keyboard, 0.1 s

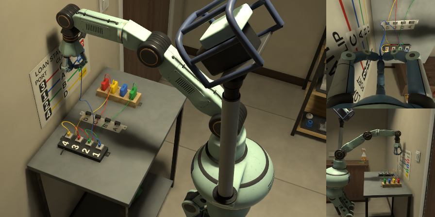R -314 1124 1346, -6 100 2, 58 5 -81, 11, tips 0 -13 132, 12 7 132, -11 7 132. Base. Camera 1435, 4 70 71, 100 -5 0

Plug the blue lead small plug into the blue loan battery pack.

> d8 r10 w8 e7 x4
